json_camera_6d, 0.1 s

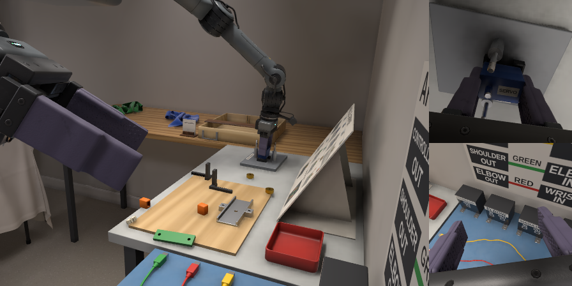R -74 4 279, 82 53 24, 15 20 -97, 94. L 194 26 1307, -8 93 36, -43 30 -85, 49. Base. Camera 1263, 3 -96 -28
{"right": {"position": [-0.074, 0.004, 0.279], "rotation": [0.557, -0.826, -0.081, 0.153, 0.198, -0.968], "gripper": 0.094}, "left": {"position": [0.194, 0.026, 1.307], "rotation": [0.899, 0.224, -0.376, -0.430, 0.295, -0.853], "gripper": 0.049}, "base": [0.000, 0.000, 0.000]}

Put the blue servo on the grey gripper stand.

{"right": {"position": [-0.074, 0.004, 0.279], "rotation": [0.557, -0.826, -0.081, 0.153, 0.198, -0.968], "gripper": 0.094}, "left": {"position": [0.194, 0.028, 1.304], "rotation": [0.900, 0.217, -0.379, -0.430, 0.290, -0.855], "gripper": 0.039}, "base": [0.000, 0.000, 0.000]}
